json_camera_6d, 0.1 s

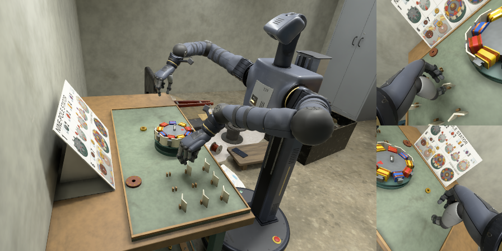R -124 -166 1211, -9 87 48, -73 27 -63, 20, tips 15 22 124, 15 72 126, 6 44 74, -10 40 66, -21 39 59. L 1 130 909, -9 87 48, 94 -9 33, 16, tips 15 -31 124, 24 -63 125, 6 -62 125, -10 -40 66, -22 -39 60. Base. Camera 628, 9 -87 -48
{"right": {"position": [-0.124, -0.166, 1.211], "rotation": [0.682, 0.403, -0.611, -0.727, 0.274, -0.630], "gripper": 0.020, "thumb": [0.015, 0.022, 0.124], "index": [0.015, 0.072, 0.126], "middle": [0.006, 0.044, 0.074], "ring": [-0.010, 0.040, 0.066], "little": [-0.021, 0.039, 0.059]}, "left": {"position": [0.001, 0.130, 0.909], "rotation": [-0.330, -0.485, 0.810, 0.940, -0.086, 0.331], "gripper": 0.016, "thumb": [0.015, -0.031, 0.124], "index": [0.024, -0.063, 0.125], "middle": [0.006, -0.062, 0.125], "ring": [-0.010, -0.040, 0.066], "little": [-0.022, -0.039, 0.060]}, "base": [0.000, 0.000, 0.000]}

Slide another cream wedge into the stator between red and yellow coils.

{"right": {"position": [-0.123, -0.165, 1.211], "rotation": [0.682, 0.403, -0.611, -0.727, 0.274, -0.630], "gripper": 0.020, "thumb": [0.015, 0.023, 0.124], "index": [0.015, 0.072, 0.126], "middle": [0.006, 0.043, 0.074], "ring": [-0.010, 0.040, 0.065], "little": [-0.021, 0.039, 0.059]}, "left": {"position": [0.000, 0.137, 0.911], "rotation": [-0.330, -0.484, 0.810, 0.940, -0.087, 0.331], "gripper": 0.011, "thumb": [0.015, -0.035, 0.124], "index": [0.024, -0.059, 0.125], "middle": [0.006, -0.058, 0.125], "ring": [-0.010, -0.040, 0.066], "little": [-0.021, -0.039, 0.060]}, "base": [0.000, 0.000, 0.000]}
